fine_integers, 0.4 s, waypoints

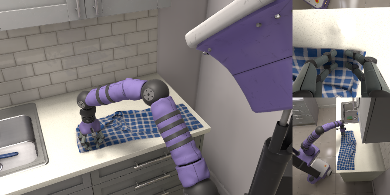R 532 -308 925, 0 0 -100, 85 53 0, 19, tips 18 -18 146, 18 17 146, -18 17 146, -18 -18 146. Camera 168 629 1860, 10 -82 -57, -99 -12 0
53206,-30753,92542,-15283,-27437,13,1878,1843,-1780,14634,1842,1698,14628,-1842,1736,14648,-1842,-1750,14629

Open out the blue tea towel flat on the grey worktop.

52599,-29496,92373,-15530,-27307,14,2313,1843,-1883,14645,1842,1990,14722,-1842,1764,14668,-1842,-1784,14672
